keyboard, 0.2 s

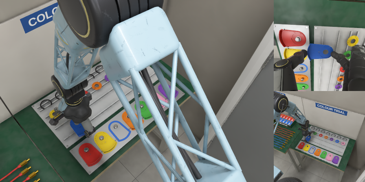R -169 898 473, -1 100 2, -69 -2 73, 77, tips 0 -52 176, 30 111 168, 0 49 178, -30 112 168. Camera 951, 5 81 58, 100 -6 0

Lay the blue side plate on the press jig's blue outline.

> d45 x15 index 0 1 0 ring 0 2 -1
